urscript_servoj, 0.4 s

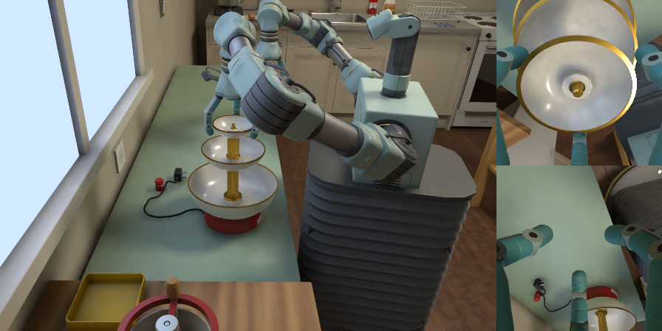R joints 121 56 -91 108 -117 138 47, 406 -305 264, 0 0 -100, -72 70 0, 59, tips 0 -38 146, 32 19 146, -33 19 146. L joints 126 36 -94 102 -99 120 -58, 427 151 294, 1 -5 -100, 8 -100 5, 111, tips 0 67 146, 54 -30 147, -54 -31 146. Torso joints 260. Base. Camera 223 1095 733, 15 -85 -50, -98 -19 3
servoj([2.1201, 0.9860, -1.5833, 1.8908, -2.0495, 2.4162, 0.8227]) # right
rq_move(149) # right
set_thumb([0.000, -0.038, 0.146]) # right
set_index([0.032, 0.019, 0.146]) # right
set_middle([-0.033, 0.019, 0.146]) # right
servoj([2.1938, 0.6248, -1.6386, 1.7881, -1.7231, 2.0969, -1.0065]) # left
rq_move(55) # left
set_thumb([0.000, 0.067, 0.146]) # left
set_index([0.054, -0.030, 0.147]) # left
set_middle([-0.054, -0.031, 0.146]) # left
set_torso([0.260])
set_base([0.000, 0.000, 0.0000])

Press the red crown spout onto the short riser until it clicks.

set_thumb([0.000, -0.037, 0.146]) # right
servoj([2.2594, 0.6020, -1.6551, 1.7117, -1.7091, 2.1618, -1.0864]) # left
rq_move(32) # left
set_thumb([0.000, 0.070, 0.146]) # left
set_index([0.061, -0.035, 0.146]) # left
set_middle([-0.062, -0.035, 0.146]) # left
set_base([0.000, 0.000, -0.0001])
